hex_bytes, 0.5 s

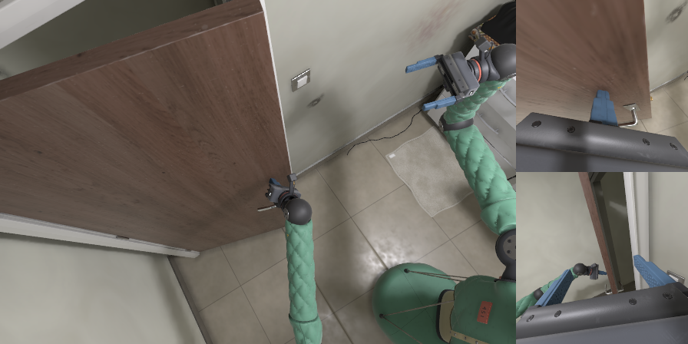R 310 771 465, -98 7 -20, -20 2 98, 110. L -115 1111 322, -43 61 67, 80 60 -3, 0. Camera 2345, -14 94 31, 99 15 0

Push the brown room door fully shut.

7FC80B7FB800800800000AB96A1BCD89B7C57A2FEE
